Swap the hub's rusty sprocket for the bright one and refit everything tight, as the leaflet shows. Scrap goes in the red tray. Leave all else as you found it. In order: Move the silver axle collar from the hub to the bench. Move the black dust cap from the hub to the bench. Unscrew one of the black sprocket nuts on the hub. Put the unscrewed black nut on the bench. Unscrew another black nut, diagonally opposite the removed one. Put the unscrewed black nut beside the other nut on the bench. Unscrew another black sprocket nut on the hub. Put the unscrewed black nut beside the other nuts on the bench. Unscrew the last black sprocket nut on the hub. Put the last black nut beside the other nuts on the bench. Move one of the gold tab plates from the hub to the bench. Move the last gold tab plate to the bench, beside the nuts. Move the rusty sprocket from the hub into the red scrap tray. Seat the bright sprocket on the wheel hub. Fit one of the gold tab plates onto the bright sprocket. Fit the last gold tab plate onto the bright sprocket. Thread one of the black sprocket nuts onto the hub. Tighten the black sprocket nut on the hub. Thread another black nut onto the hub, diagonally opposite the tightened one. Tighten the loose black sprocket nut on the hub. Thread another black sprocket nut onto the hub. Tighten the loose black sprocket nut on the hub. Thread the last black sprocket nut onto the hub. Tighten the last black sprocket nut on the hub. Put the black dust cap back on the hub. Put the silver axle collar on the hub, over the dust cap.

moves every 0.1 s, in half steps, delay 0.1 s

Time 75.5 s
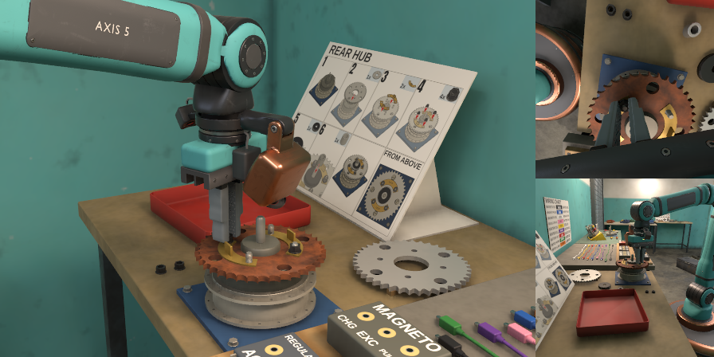C519 R484587447500600500543500590012

R499498498500356500500
R500498498500356500500
R498498498500356500500
R498498499500356500500
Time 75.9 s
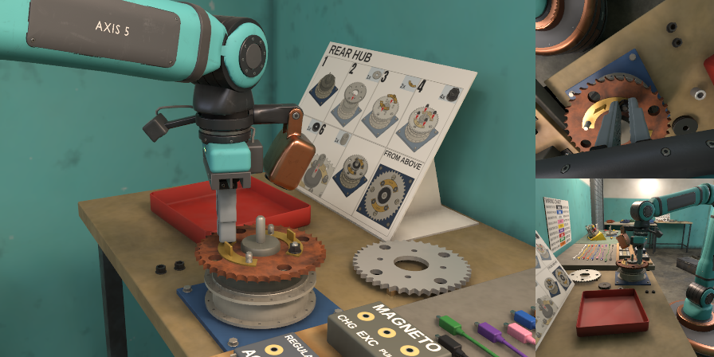C519 R484587447500600500463500593012

R498498499500356500500
R498498499500356500500
R499498498501356502500
R497498499501356502500
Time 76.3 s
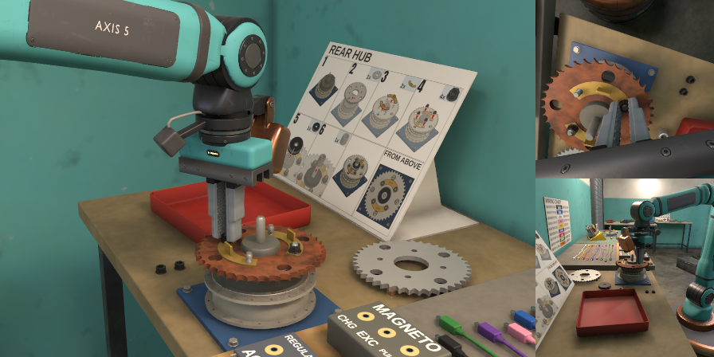C519 R484587447501600500406501535012

R498498501501356502500
R498498500500356502500
R498498500500354502500
R498498499500354500500
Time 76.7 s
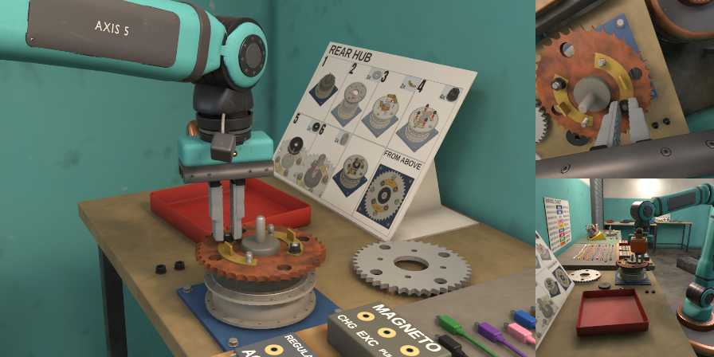C519 R485587447500600500411500455012

R496498499500356500500
R496498499500356500500
R497498499498356501500
R496498500499356503500
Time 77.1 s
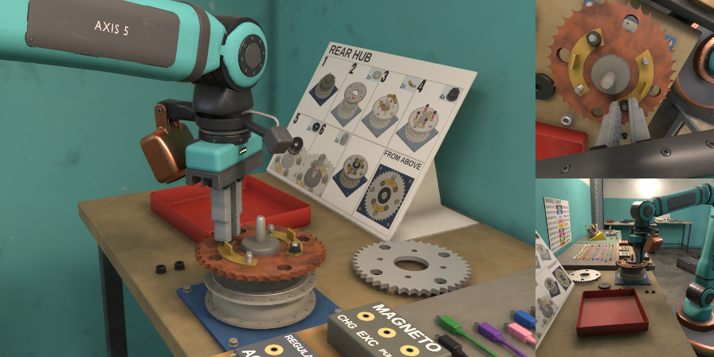C519 R485587447501600500474501403012

R496498499498356502500
R496498498500358502500
R496498499500392500500
R496498498500438500500
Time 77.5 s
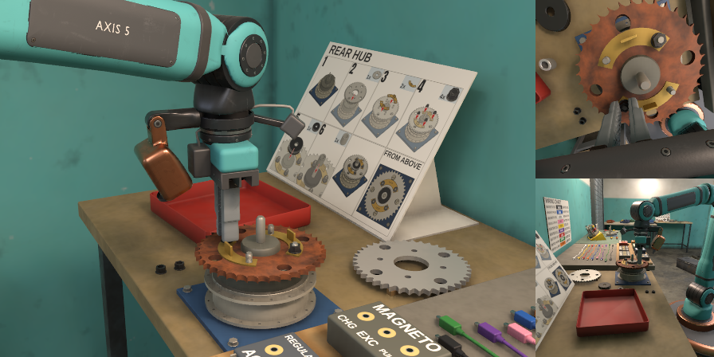C519 R485587447500600500553500415012

hold
hold
hold
hold
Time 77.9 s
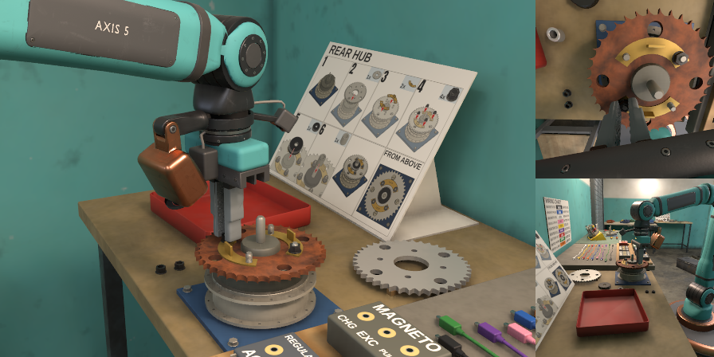C519 R485587447501600500567500426012

R499498499500500500500
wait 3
R497498497499544501510
R497496497499586501506
R497496497500622500500
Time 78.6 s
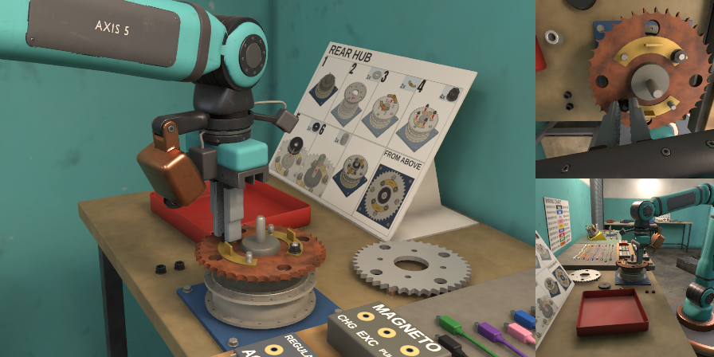C519 R484587447500600500552500415018

R497496498500636500500
R499498497500642500500
R498498498502644500500
R500498498502644500500
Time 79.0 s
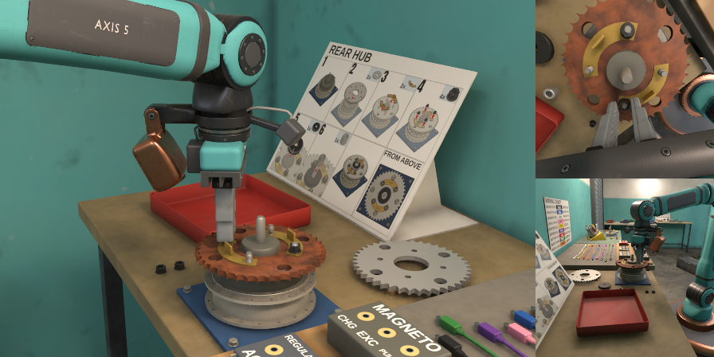C519 R484587447500600500476500403018

R498498499502644500500
R499498498500644500500
R499498498500644500500
R498498499500644500500
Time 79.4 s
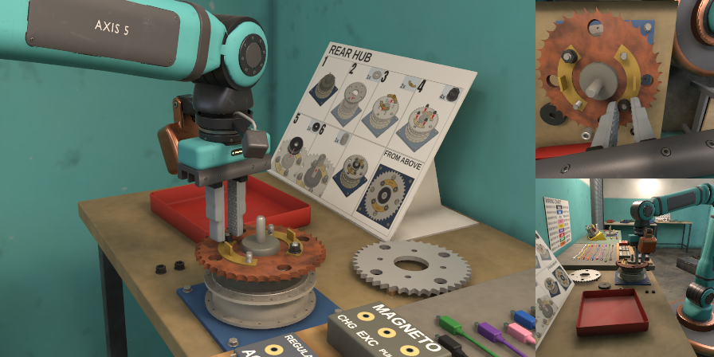C519 R484587447500600500412500453018

R498498499500644500500
R499498498501644498500
R498498498500644498500
R498498498500644498500
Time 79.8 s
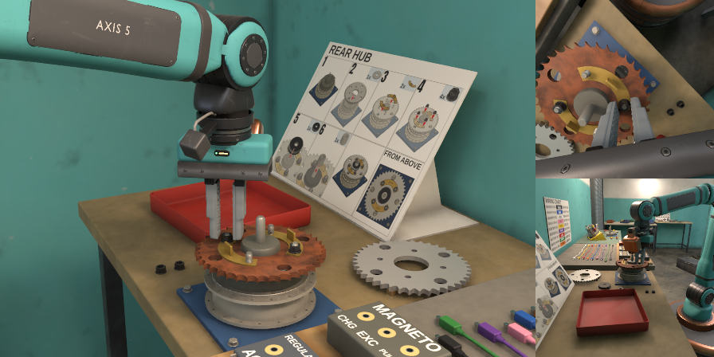C519 R484587447500600500406500533018

R497498499500644500500
R499498498500644500500
R499498499500644500500
R498498499501644498500
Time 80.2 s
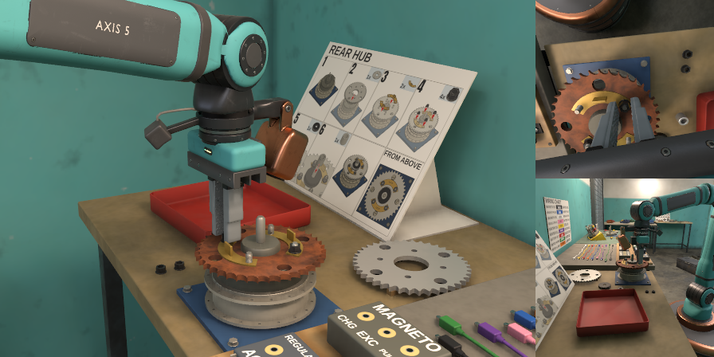C519 R484587447500600500461500592018

R498498499501644498500
R498498498500644500500
R500496498500644500500
R500498498500644500500
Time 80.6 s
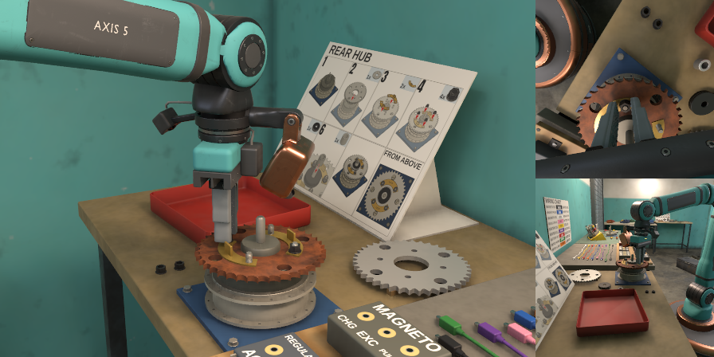C519 R484587447500600500541500591018

R499498498500644500500
R499498498500644500500
R499498499500616500500
R498498499500572500500
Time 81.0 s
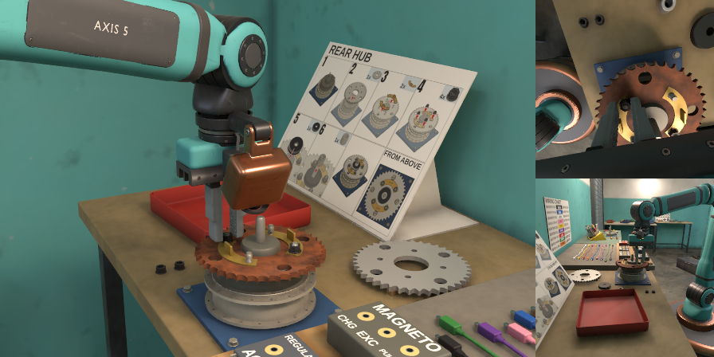C519 R484587447500600500594500533018

hold
hold
hold
hold
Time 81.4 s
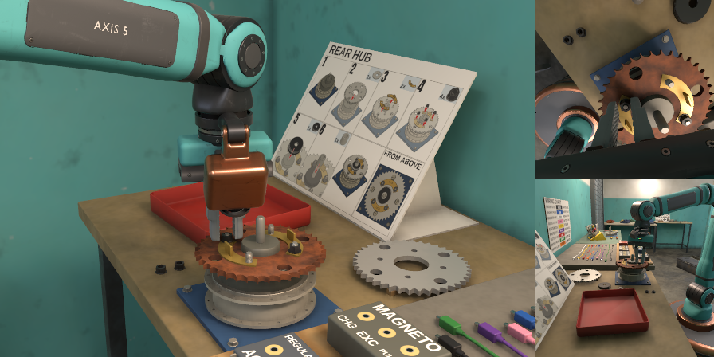C519 R484587447500600500598500520018

R500498498500454500482
R500498498500408500500
R499498498500370500500
R498498499500358500500
R498498499500354500500
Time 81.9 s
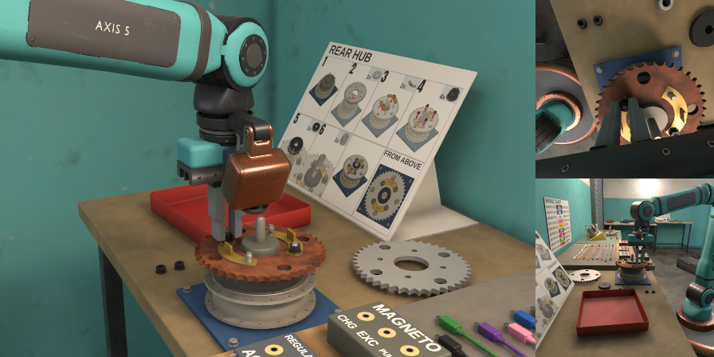C519 R484587447500600500576500565012

R499498499500354500500
R499498498500356500500
R497498499500356500500
R498498498500356500500
